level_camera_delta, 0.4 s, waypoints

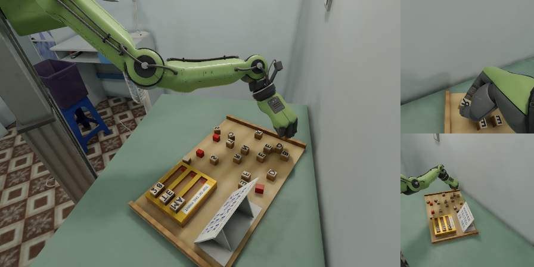R 223 467 534, 25 96 16, 40 5 -91, 4, tips 15 32 124, 16 60 125, 6 44 68, -10 40 59. Base. Camera 1361, -5 64 76, 100 8 0

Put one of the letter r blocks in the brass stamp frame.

R497485455488473476496t502516494i503484494m500500496r500501497
